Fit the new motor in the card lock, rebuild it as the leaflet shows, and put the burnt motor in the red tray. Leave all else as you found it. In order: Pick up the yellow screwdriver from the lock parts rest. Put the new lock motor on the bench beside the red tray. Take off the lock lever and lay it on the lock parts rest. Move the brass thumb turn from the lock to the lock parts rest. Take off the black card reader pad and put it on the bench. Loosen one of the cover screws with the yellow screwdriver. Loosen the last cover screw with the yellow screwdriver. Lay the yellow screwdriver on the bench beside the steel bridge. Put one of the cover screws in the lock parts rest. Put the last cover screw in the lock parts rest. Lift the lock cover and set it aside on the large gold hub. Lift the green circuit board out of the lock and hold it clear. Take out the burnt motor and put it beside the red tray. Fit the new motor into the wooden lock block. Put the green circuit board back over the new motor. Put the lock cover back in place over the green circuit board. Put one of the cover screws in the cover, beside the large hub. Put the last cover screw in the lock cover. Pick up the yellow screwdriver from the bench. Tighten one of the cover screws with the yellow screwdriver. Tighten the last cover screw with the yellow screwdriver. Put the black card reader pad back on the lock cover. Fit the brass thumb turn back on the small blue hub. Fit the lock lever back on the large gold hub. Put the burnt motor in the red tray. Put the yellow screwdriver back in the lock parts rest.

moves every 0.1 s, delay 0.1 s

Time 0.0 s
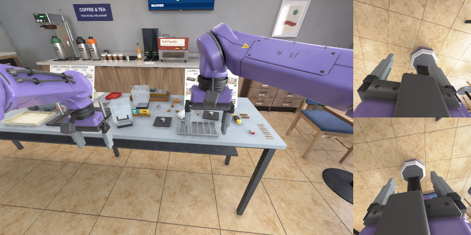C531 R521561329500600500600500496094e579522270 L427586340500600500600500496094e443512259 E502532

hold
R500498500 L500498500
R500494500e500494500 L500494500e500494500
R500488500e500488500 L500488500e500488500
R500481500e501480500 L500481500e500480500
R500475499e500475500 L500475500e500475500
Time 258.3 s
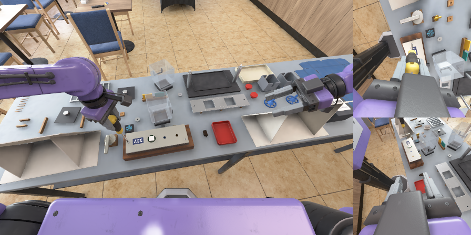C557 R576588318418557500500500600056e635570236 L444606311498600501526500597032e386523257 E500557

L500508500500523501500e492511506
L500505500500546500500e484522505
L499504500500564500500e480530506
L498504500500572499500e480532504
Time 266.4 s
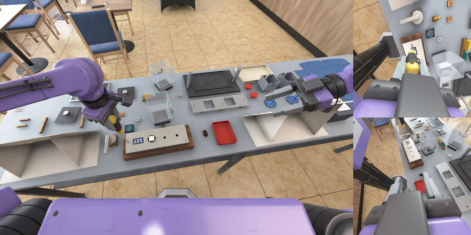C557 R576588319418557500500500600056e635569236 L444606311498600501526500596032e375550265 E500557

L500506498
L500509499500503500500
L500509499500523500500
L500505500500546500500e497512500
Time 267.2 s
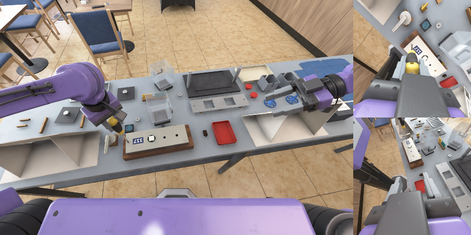C557 R576588319418557500500500600056e634569237 L444608311499600504581499559032e373554264 E500557

L500504501500576500500e497514499
L499504500500576500500
L500504500500576500500
L500504500500577500500
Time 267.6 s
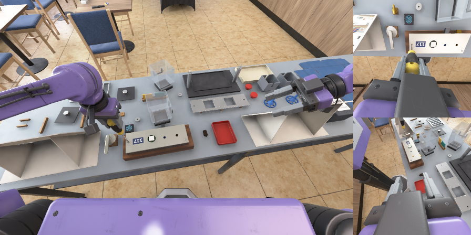C557 R576588319418557500500500600056e635569237 L444608311501600503598499479032e372557264 E500557

L500504500500577500500
L500504501499576500500e500509503
L500504500499576500500e499511503
L500504500500576500500
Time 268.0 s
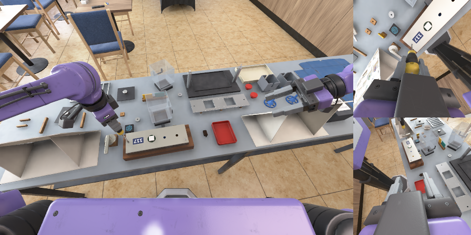C557 R576588319418557500500500600056e635569237 L444608311503600502558500419032e372559264 E500557

L499504500500576500500
L499504500500576500500
L499504500500576500500
L500504500500577500500e501509505
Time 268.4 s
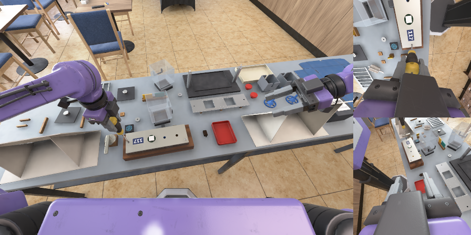C557 R576588319418557500500500600056e635569237 L444608311503600499469500405032e373561266 E500557

L500504500500577500500e502510506
L500504500500577500500e502509506
L499504500500576500500e502509506
L499504500500576500500e502511505
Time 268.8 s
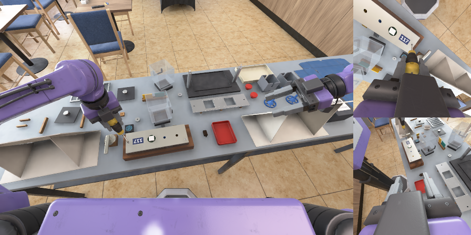C557 R576588319418557500500500600056e634569237 L444608311500600497408499461032e373563268 E500557

L499504500500576500500
L499504500500576500500
L499504500500576500500
L500504500500577500500
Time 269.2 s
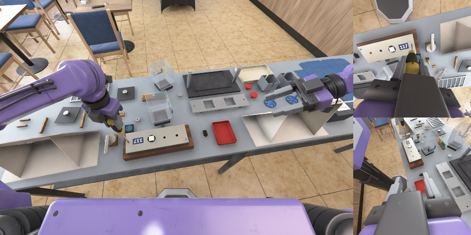C557 R576588319418557500500500600056e634569237 L444608311498600498409499542032e374566269 E500557

L500504501500577500500e501512503
Re500502500 L500504501499576501500e501514502
L500504501499573500500e500515500
L499504500500570500500e501515499
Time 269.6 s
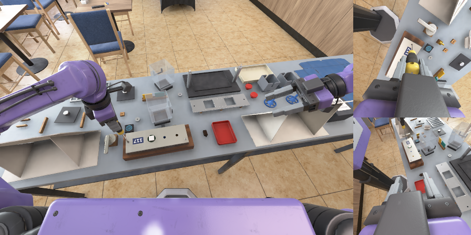C557 R576588319418557500500500600056e634569237 L444607311496600500470499595032e374569270 E500557

L499504500500553500500e499515498
L499504500500532500500e500513499
hold
hold
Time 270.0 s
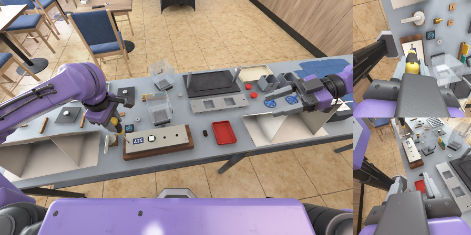C557 R576588319418557500500500600056e635569237 L444608311497600502524499597032e374573270 E500557

L499504501500502500500
L499504500
hold
hold
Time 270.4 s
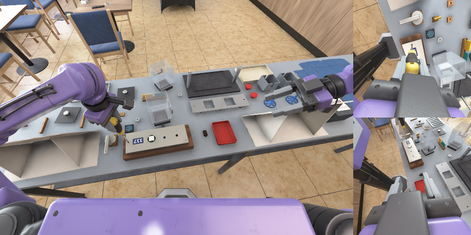C557 R576588319418557500500500600056e634569237 L444608311497600502527499596032e374574270 E500557

L500498501
L500493501499496500500
L500492501499477500500
L500493500500455500500
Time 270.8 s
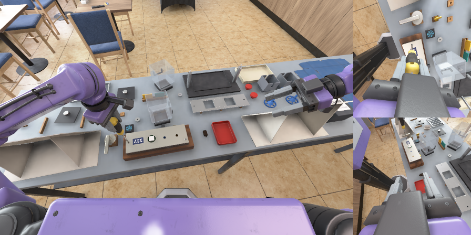C557 R576588318418557500500500600056e635569236 L444607310497600502525499597032e375572270 E500557

L500497499500437500500
L500499499500428500500e499488498
L500499500500425500500
L500500500500425500500
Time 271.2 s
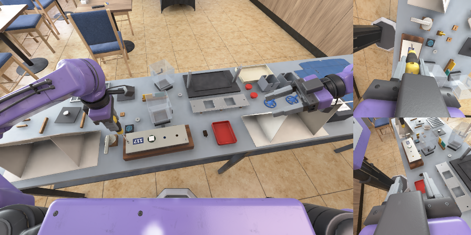C557 R576588319418557500500500600056e635569237 L444606311497600500469499595032e375569270 E500557

L500499500500425500500e499492498
L500500500501424500500
L500499500500424500500
L500500500500424500500
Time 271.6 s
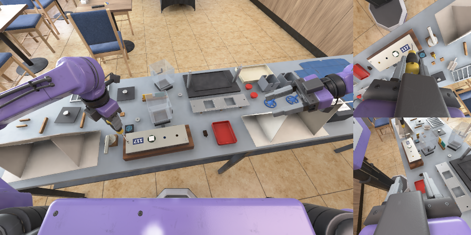C557 R576588319418557500500500600056e635569236 L444606310498600497405499531032e374565269 E500557

L500499500500425500500
L500500500500425500500e498492494
L500500500500425500500
L500500500500424500500
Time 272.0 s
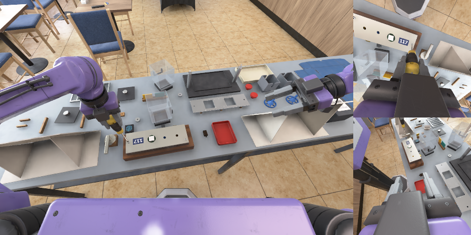C557 R576588318418557500500500600056e635569236 L444606310501600497413499450032e373562267 E500557

L500499500500424500500e497496494
L499499500500424500500
L500500500500425500500
L500500500500425500500
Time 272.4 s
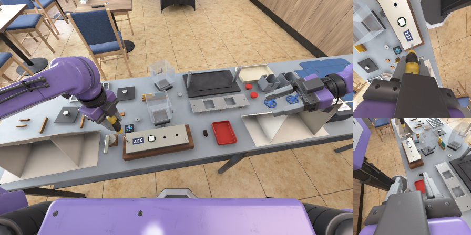C557 R576588319418557500500500600056e635569236 L444606311503600499480500402032e373560265 E500557

L500500500500424500500
L500500500500424500500e499495497
L500500499500424499500
L500500499500425499500
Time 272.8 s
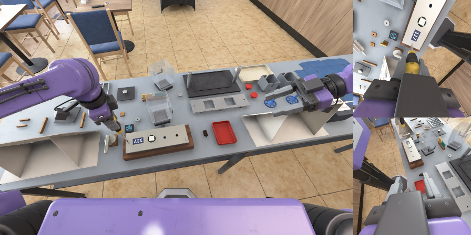C557 R576588319418557500500500600056e635569236 L444606311503600502559500419032e373558264 E500557

L499499500500425499500
L500499500500424500500e502491501
L500499500500424500500
L500500499500424500500
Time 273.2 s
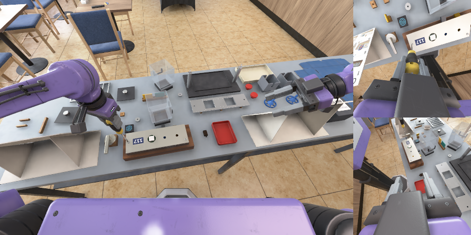C557 R576588319418557500500500600056e635569236 L444606311501600503600499490032e373555264 E500557

L500500500500425500500e502489501
L500500499500424499500
L500500500500424500500e504489503
L500499500500428500500
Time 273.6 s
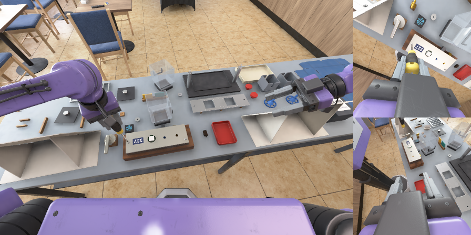C557 R576588319418557500500500600056e635569236 L444606310499600503581499559032e374552264 E500557

L500499500500448500500
hold
L500500500500488500500
hold
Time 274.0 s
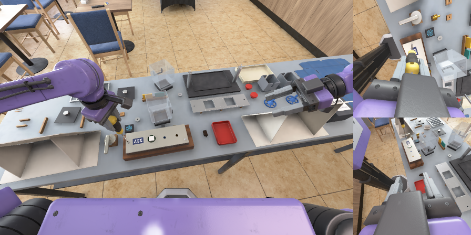C557 R576588318418557500500500600056e635569236 L444606310497600501529499596032e375549264 E500557

hold
hold
hold
L500500500501501500500
L500501500
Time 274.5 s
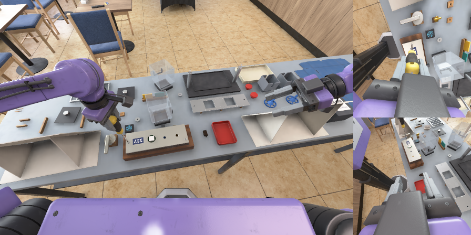C557 R576588319418557500500500600056e635569236 L444606311497600501526499597032e375549264 E500557

L500506499
L500509499500504500500
L501509499500523500500
L501505500500546501500e497511501
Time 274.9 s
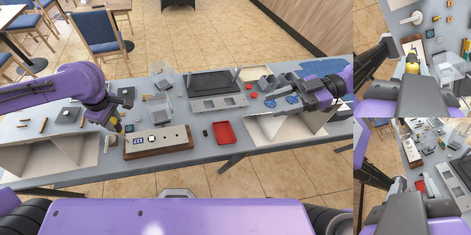C557 R576588319418557500500500600056e635569236 L444608311497600502532499595032e375550265 E500557

L500504500500564501500e496515500
L499504500500572500500
L499504501500575500500
L499504501500576500500
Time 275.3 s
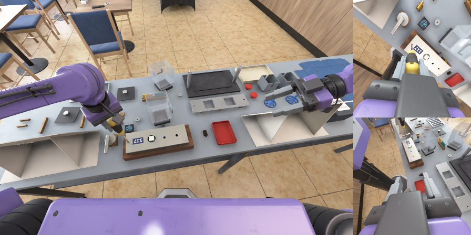C557 R576588319418557500500500600056e634569237 L444608311499600504587499549032e373554264 E500557

L499504501500576500500
L499504501500576500500e497514498
L500504501500576500500
L500504501500576500500
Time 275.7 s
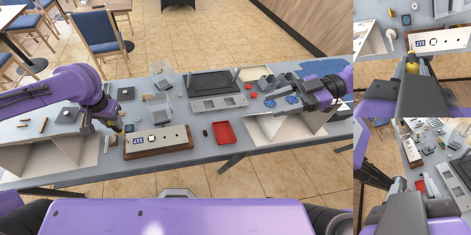C557 R576588319418557500500500600056e634569237 L444608311502600504595499468032e372557264 E500557

L499504501500576500500
L500504501500576500500
L500504501500577500500e500508503
L500504501500577500500e500510504
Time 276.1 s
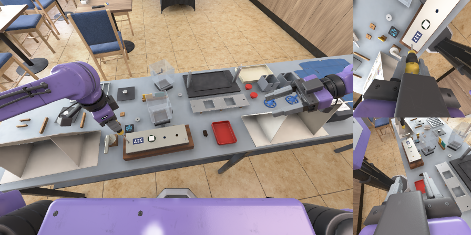C557 R576588319418557500500500600056e635569237 L444608311503600501540499408032e372559264 E500557

L500504501500577500500
L500504500501576500500
L500504500501576500500
L500504500501576500500
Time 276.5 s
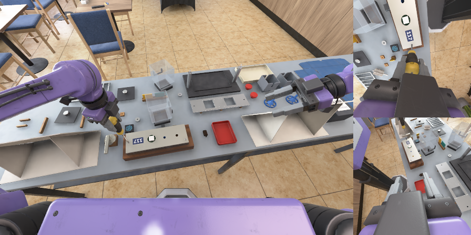C557 R576588319418557500500500600056e635569237 L444608311503600498458499409032e373561266 E500557

L500504501500576500500e501510506
L500504501500576500500
L500504501500576500500
L499504500500576499500
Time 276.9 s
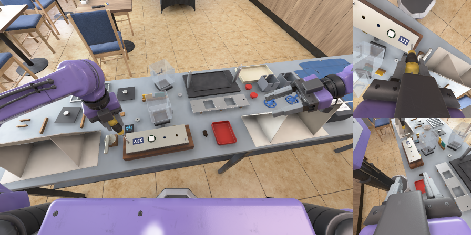C557 R576589319418557500500500600056e634569237 L444608311500600497404499471032e374563268 E500557

L499504500500577499500
L500504500500577500500e500512503
L500504501500577500500e502512504
L500504501500576500500e501514503
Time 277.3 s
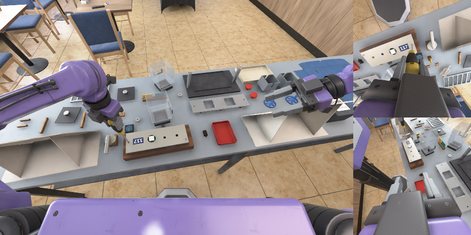C557 R576588319418557500500500600056e635569237 L444608311497600498415498552032e374566270 E500557

L500504500500576500500e500512501
L500504500500575500500e498512499
Re500501500 L499504500500568500500e499512498
L499504501500559500500
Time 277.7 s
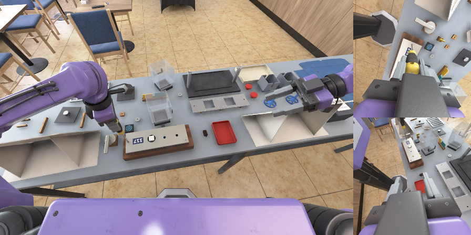C557 R576588319418557500500500600056e635569237 L444608311496600501479498598032e374568270 E500557

L499504501500551500500e501516499
L499504501500537500500e500517499
hold
hold
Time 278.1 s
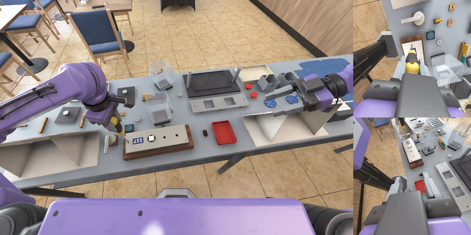C557 R576588319418557500500500600056e634569237 L444608311497600502525499597032e374573270 E500557

L500504500500503500500
hold
L500504501
L500502501
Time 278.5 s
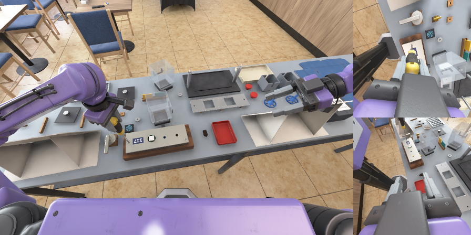C557 R576588319418557500500500600056e634569237 L444608311496600502527499596032e375573270 E500557

L499496501
L500493500500492500500
L500492500500471500500
L500494499500449500500
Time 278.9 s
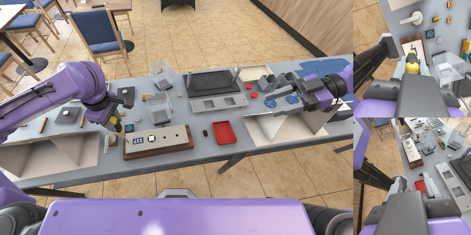C557 R577588318418557500500500600056e635569236 L444607310496600502523499597032e375573270 E500557

L501497500500433499500e500488500
L500499500500427499500
L500500501500425499500
L499500500500425500500
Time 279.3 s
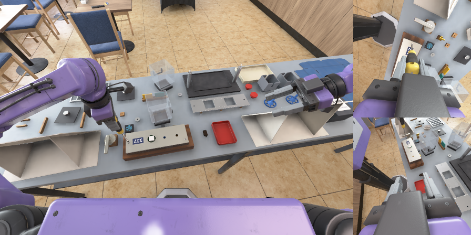C557 R576588319418557500500500600056e635569236 L444606311497600499446499584032e375568270 E500557

L500499500500424500500e498491497
L500499500500424500500
L500499500500424500500
L499500500500425500500
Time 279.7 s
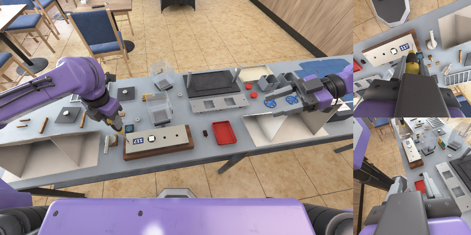C557 R576588319418557500500500600056e635569236 L444606311499600497403500526032e374566269 E500557

L500500500500425500500
L500500500500425500500e497495494
L500500500500424500500
L500500500500424500500
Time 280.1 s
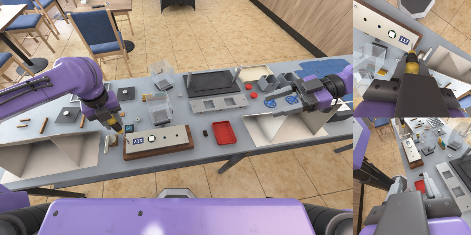C557 R576588319418557500500500600056e635569236 L444606311502600497422500437032e373562267 E500557

L500499500500424499500
L500499500500425499500
L500499500500425499500e498496494
L499500499500425500500
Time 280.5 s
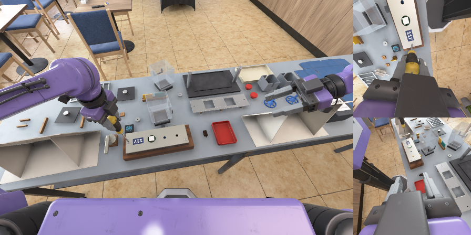C557 R576588319418557500500500600056e635569236 L444606311504600500485500401032e373560265 E500557

L499500499500424500500
L500500499500424499500
L500499500500424499500e501493498
L500499500500424499500
